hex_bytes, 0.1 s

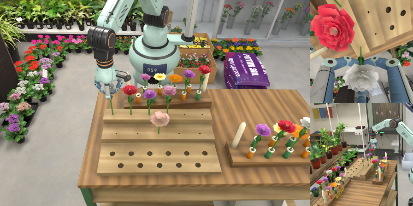R -164 627 708, 0 100 1, -80 0 -60, 11, tips 0 -14 132, 12 7 132, -11 7 132. Base. Camera 820, 2 69 73, 100 -3 0

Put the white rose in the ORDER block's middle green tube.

800800800800800800F1280080080080080080080D7F37F9800800800
